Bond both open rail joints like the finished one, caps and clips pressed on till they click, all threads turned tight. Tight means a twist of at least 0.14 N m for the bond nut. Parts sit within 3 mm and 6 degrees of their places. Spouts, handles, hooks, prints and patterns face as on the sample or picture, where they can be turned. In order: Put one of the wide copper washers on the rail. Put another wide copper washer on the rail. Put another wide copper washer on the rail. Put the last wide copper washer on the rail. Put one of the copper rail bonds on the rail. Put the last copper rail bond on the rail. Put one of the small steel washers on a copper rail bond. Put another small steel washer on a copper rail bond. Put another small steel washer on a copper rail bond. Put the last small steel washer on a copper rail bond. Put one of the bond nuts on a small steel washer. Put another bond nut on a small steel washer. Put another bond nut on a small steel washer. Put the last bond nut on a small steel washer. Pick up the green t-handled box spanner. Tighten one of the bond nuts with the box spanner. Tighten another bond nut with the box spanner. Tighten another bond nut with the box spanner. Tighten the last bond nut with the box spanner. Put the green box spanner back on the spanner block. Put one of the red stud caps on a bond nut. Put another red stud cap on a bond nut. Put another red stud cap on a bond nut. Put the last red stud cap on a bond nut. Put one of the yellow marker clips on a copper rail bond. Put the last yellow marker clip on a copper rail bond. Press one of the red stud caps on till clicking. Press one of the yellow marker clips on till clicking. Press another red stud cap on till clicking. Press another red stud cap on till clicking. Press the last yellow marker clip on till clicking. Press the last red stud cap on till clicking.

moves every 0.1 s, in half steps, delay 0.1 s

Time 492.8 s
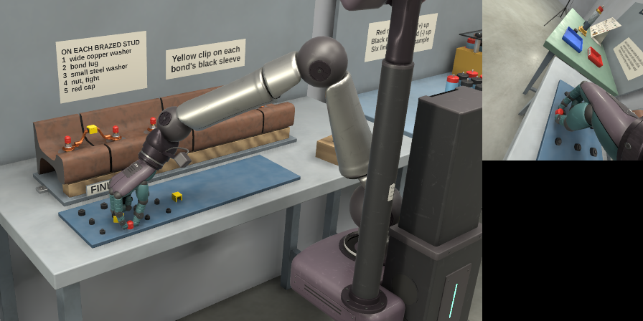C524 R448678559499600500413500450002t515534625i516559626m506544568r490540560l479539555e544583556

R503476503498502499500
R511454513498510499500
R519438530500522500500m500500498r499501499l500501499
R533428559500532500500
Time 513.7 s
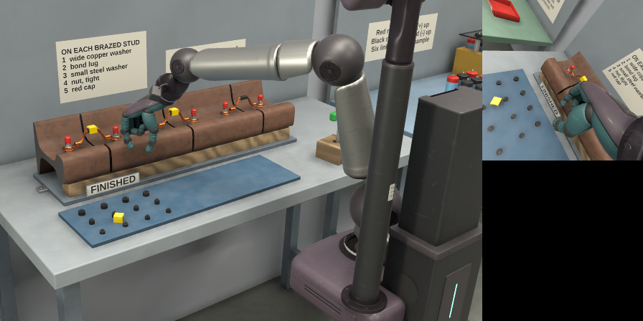C524 R447651597500600500406500533019t515523624i515571626m507543574r490540566l479539560e551581550

R474546372500468500500e495504480
R474548377499468502500e489508480
R476550385499470502500
R483548412498476499500
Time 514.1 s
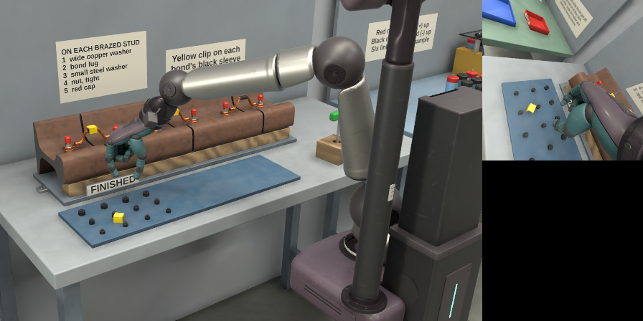C524 R443659575500600501401500515019t515523624i515571626m507543574r490540566l479539560e551581547

R491542443498484499500
R497528474
hold
hold
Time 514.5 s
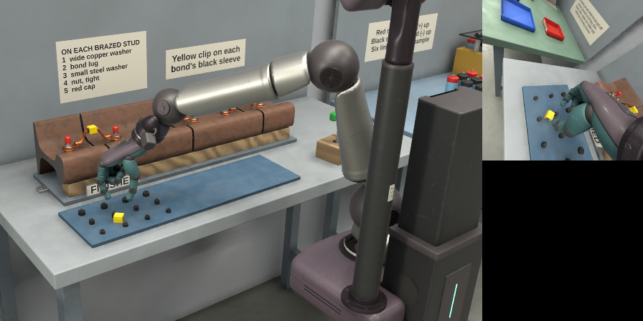C524 R441666566500600500400500506019t515523624i515571626m507543574r490540566l479539560e548582546

R502500501
hold
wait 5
R502514501
R502530501502500501500
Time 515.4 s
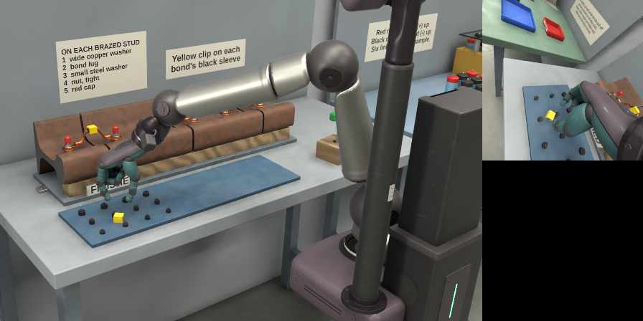C524 R440666566500600500400500506019t515523624i515571626m507543574r490540566l479539560e548582546

R502546501
R502550501
R504544501
R502532501
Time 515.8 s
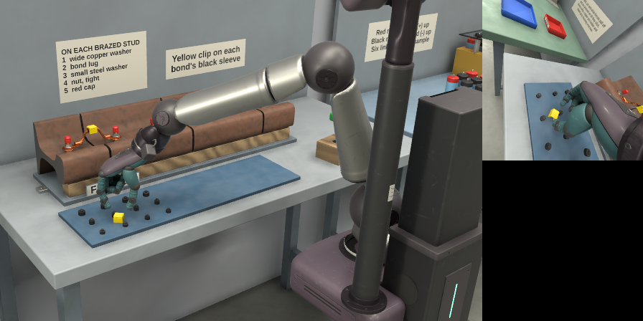C524 R440672566500600501400500506019t515523624i515571626m507543574r490540566l479539560e546583546

R502518499
R502508501
hold
hold
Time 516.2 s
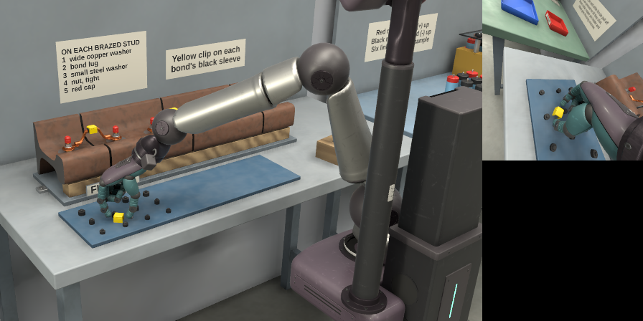C524 R440677566500600501400500506019t515523624i515571626m507543574r490540566l479539560e544584547

hold
Rt500506500i500494500
hold
Ri500494500
Rt500505500i501494500
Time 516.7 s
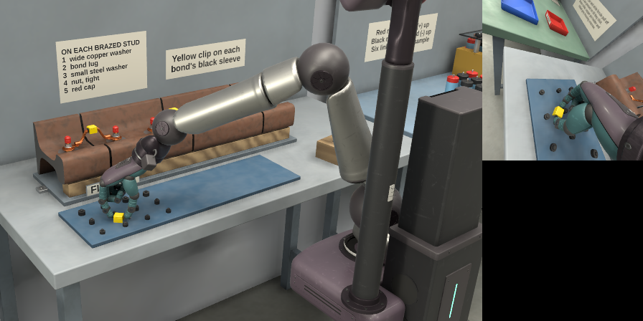C524 R440677566500600501400500506011t515528624i515566626m507543574r490540566l479539560e544584547

Rt500504500i501494500
Rt500504500i501493500
Rt500503499i500496499
Rt501507498i501492497m500500498r500500497l500500498
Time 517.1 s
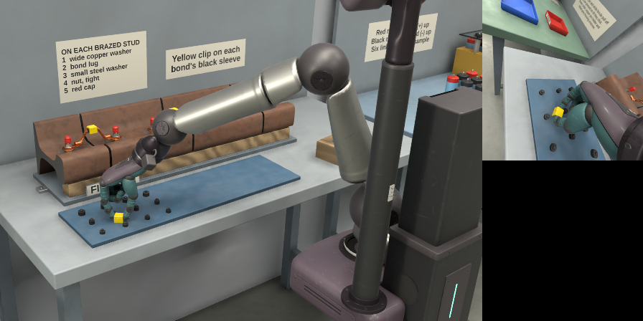C524 R440677566500600501400500506007t515530625i516562627m507543574r490540566l479539560e544584547

Rt501508497m500500497
Rt501510497i501491497m500500497r500500497l501500497
Rm500500497r500500497
Rt500509498i501491498m500500497r500500497l501500498
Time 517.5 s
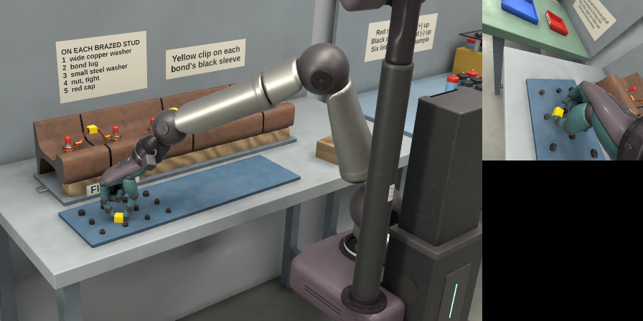C524 R440677566500600501400500506007t515531624i516561626m507543571r490540563l479539557e544584547

Rm500500497r500500497l500500498
hold
Rt501509498m500500497r500501498l500500498
R502488501
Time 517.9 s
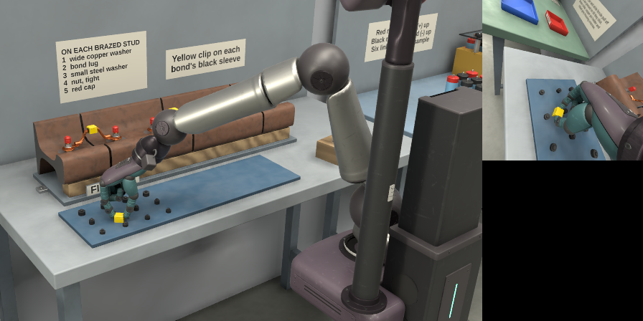C524 R440677566500600501400500506007t515531624i515561626m507543568r491540560l479539555e544584547

R503476503500504500500
R510456515500516500500m500501498r499501498l500501499
R520442533500528500500
R533436553499540502500
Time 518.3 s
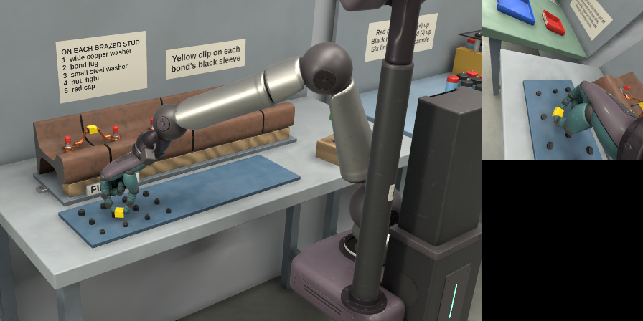C524 R441673567500600501401500511007t515531624i515561626m507544565r490541558l479540553e545584546

R540440572499546502500
R548450582500548500500e530492475
R550456589500548500500
R550462589500548500500
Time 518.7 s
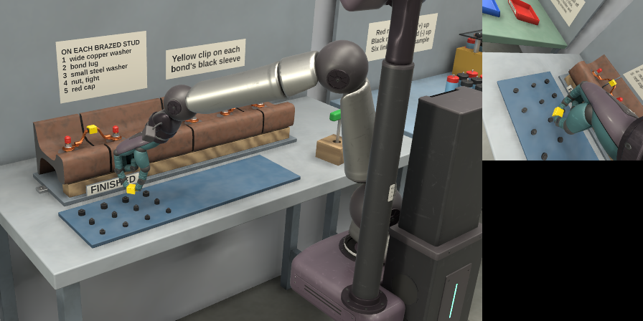C524 R447663579499600500407499536007t515531624i515561626m507545564r490541558l479540553e552582543

R551464591500548500500
R551468593500548500500
R551468593500548500500
R553472594500550500500
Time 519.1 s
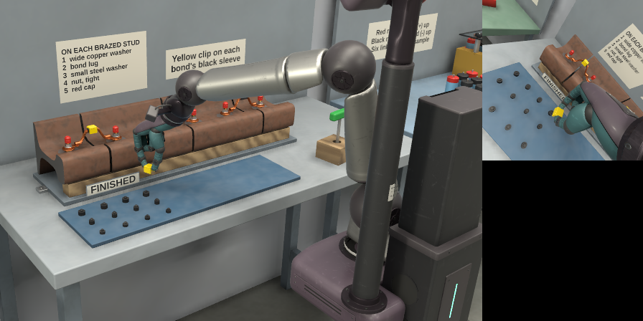C524 R455657594499600500420499560007t515531624i515561626m507545564r490541558l479540553e555581540

R553472594501550498500e483510481
R553474594502548499500
R551474593502548499500
R553476594500548500500
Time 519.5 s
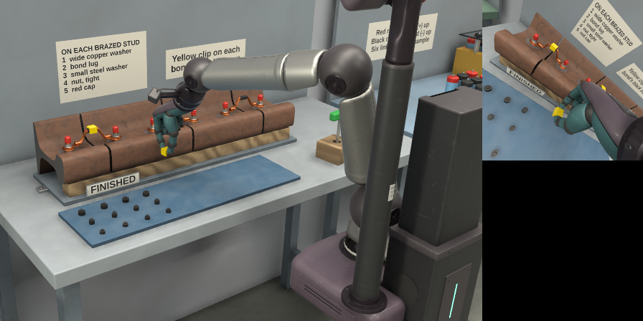C524 R464653610500600500440500580007t515531624i515561626m507545564r490541558l479540553e553582538

R552478596500548500500
R552478596500548500500
R552478596500548500500
R553480594500550500500
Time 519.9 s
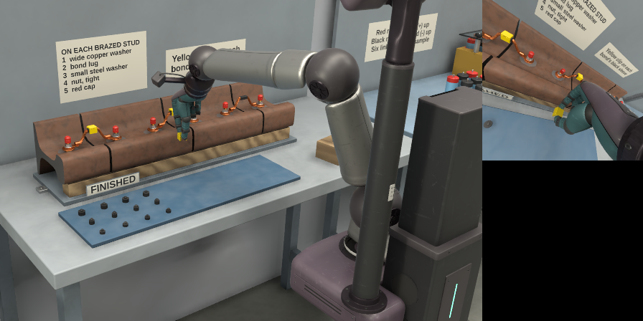C524 R472650626500600500465500594007t515531624i515561626m507545564r490541558l479540553e547584538

R555480594500550500500
R553482594502548501500
R552482596502548501500
R552482596500548500500e434536542
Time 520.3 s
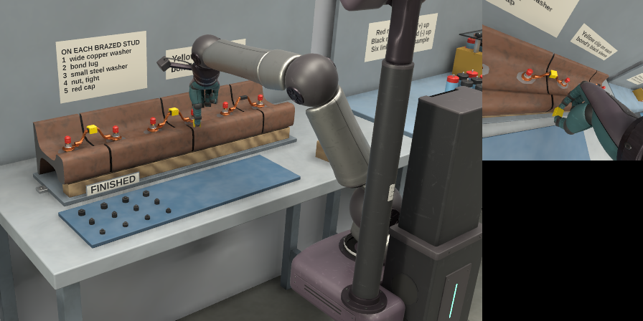C524 R481646642499600500492500600007t515531624i515561626m507545564r490541558l479540553e538588541

R554482596500548500500
R555482594500548500500
R555484594500548500500
R555484594500548500500
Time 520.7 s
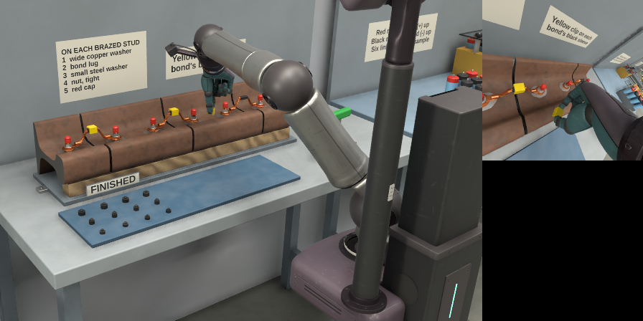C524 R489644658500600500520500598007t515531624i515561626m507545564r490541558l479540553e528594549

R552486596500548500500
R552486596500548500500
R552488596502550501500
R554488596502550501500
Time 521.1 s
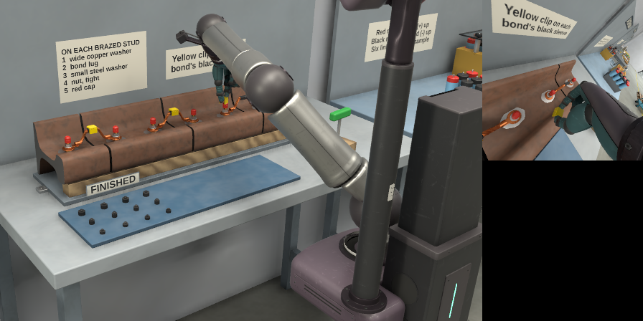C524 R497641674500600500546500589007t515531624i515561626m507545564r490541558l479540553e520600564

R554488596502548501500
R555490594499548502500
R551494591499546502500
R542506572499536502500
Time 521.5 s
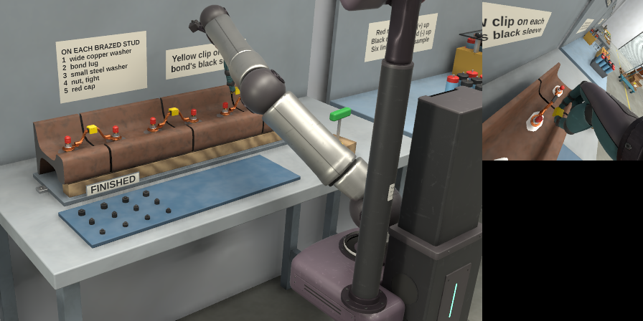C524 R506640690500600501570500572007t515531624i515561626m507545564r490541558l479540553e518609584

R530516548500524500500
R516516523500512500500
hold
R504502501500502500500
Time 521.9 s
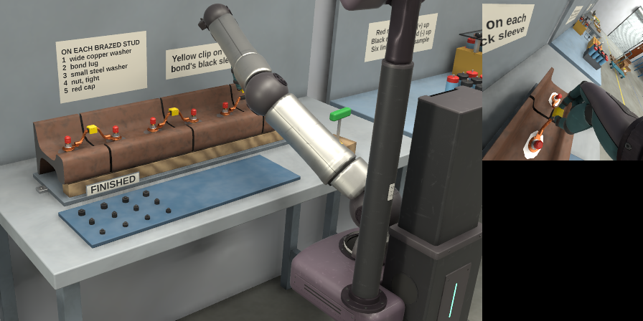C524 R510642698500600501579500561007t515531624i515561626m507545564r490541558l479540553e521615599

hold
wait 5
R504510501500506500500
R504522501498510499500
R504528501
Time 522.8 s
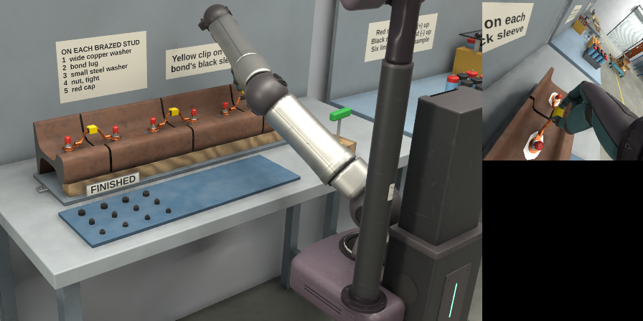C524 R510642698500600501580500560007t515531624i515561626m507545564r490541558l479540553e521616599

R502526499
R502518499
hold
hold
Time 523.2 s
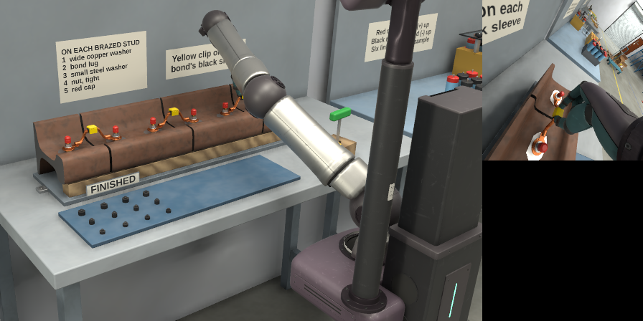C524 R511647698500600500582500557007t515531624i515561626m507545564r490541558l479540553e520617600

hold
hold
Rt501504499i501495499
Rt499500500i500499500
Rt500498500i500502500
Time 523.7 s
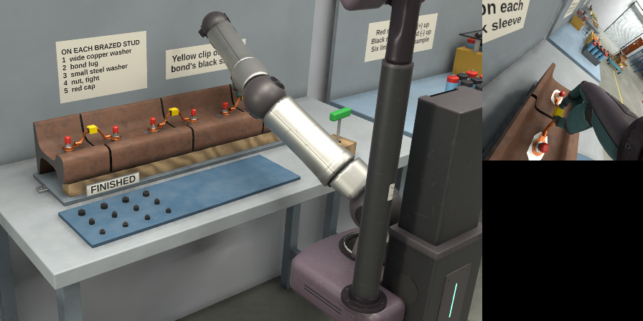C524 R511647698500600500582500557008t515530624i515561626m507545564r490541558l479540553e520617600

Rt500496500i499504500
Rt500491500i499511499m500500502r500500502l500500502
Rt500493500m500498504r500498503l500500503
Rt500497500i500505499m500497505r500499506l500499503
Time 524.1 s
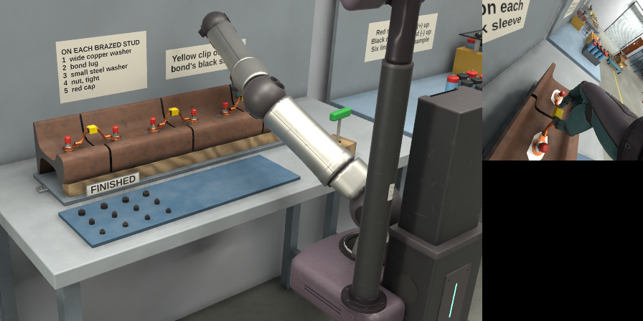C524 R511647698500600500582500557018t515524625i515569626m507544565r490541559l478540554e520617600

Rm499500506l500500503
Rm499501506r500500504l500500502
Ri500499500
Rr500500502l500500502
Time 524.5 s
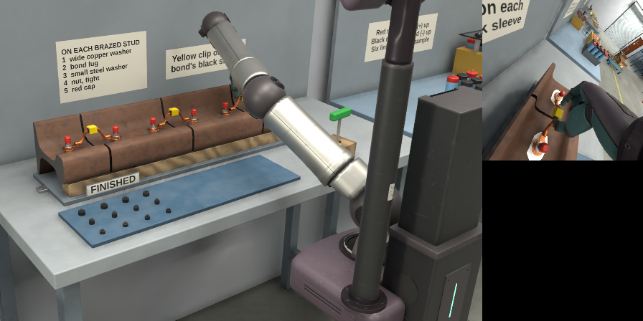C524 R511647698500600500582500557020t515523625i515571625m506543573r490540564l478540557e520617600

hold
Rl501500501
hold
R502498499l501499501
R502490499
R502484499
R504478499
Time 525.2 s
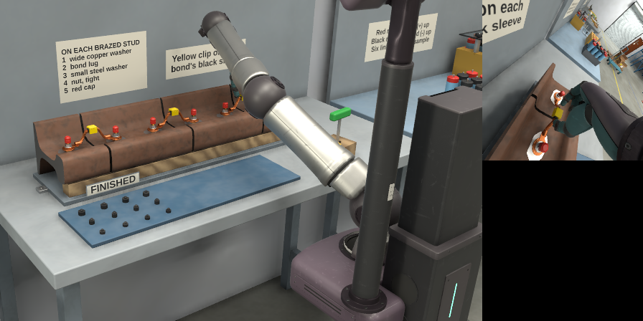C524 R510646698500600500582500557020t515523625i515571625m506543574r490540566l479539560e520617600

R504478499
hold
R502492499
hold
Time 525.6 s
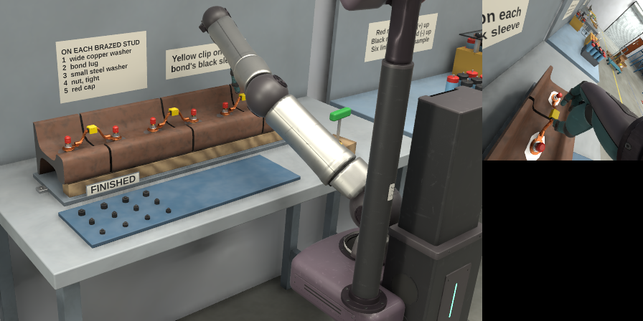C524 R511643698500600500582500557020t515523625i515571625m506543574r490540566l479539560e522617601

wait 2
Rt505502500i500504501m500500502
Rt528514498i500520500m500500514r500499505l500500501
Rt547535486i501547491m498529546r498509535l500500514
Rt546553469i510561476m496581544r494551554l492521540
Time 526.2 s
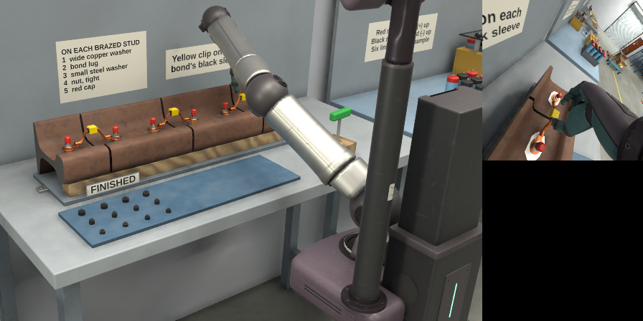C524 R511643698500600500582500557020t524526625i515578626m506543578r490540567l479539560e522617601

Rt521561457i510546476m499602514r492596530l482564537
Rt495550462i509523483m501576486r493589500l482578512
Rt486528478r499550482l485558488
Rt490508496i501498502m501507494
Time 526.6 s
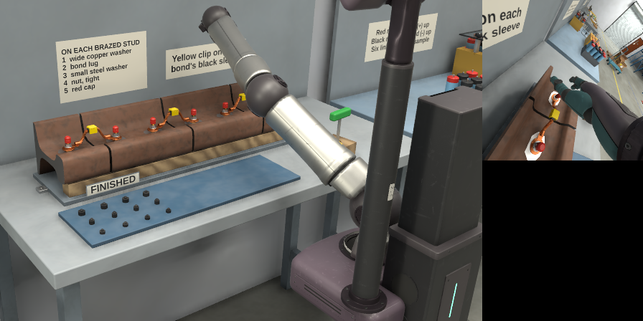C524 R511643698500600500582500557032t569592582i524638603m504641614r482625614l463595603e522617601

Rt497493506i494477518m499481511r502495504l497504496
Rt495479512i491445527m499433515r503457516l502481511
Rt484466511i492422519m501404483r506414497l513439509
Rt471457501i498433506m503423457r506415460l519426482
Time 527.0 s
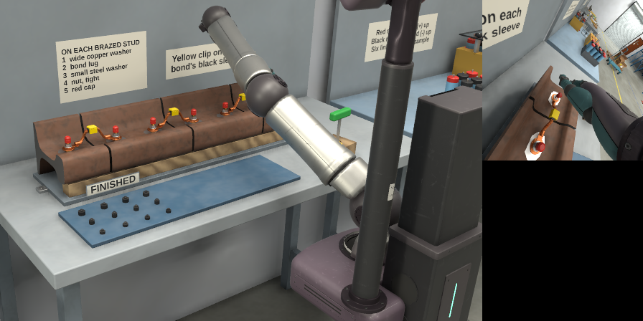C524 R511643698500600500582500557010t556593583i520616619m503621622r484624613l458613593e522617601

Rt472465494i501461497m503464457r504450451l515445461
Rt480476493m501493480l510480465
Rt492491496m500498493r501498491
Rt496498497m500500495r500500494l501500494
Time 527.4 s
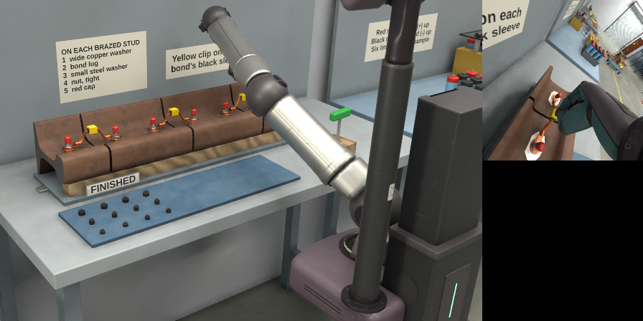C524 R511643698500600500582500557000t527548584i517552626m506544579r490540573l477538567e522617601

R497494495500494500500t498498498i500498499r500500495l500501496
R487484488500480500500
R473478478500468500500e486478454
R463478469500458500500t499500500e484472439
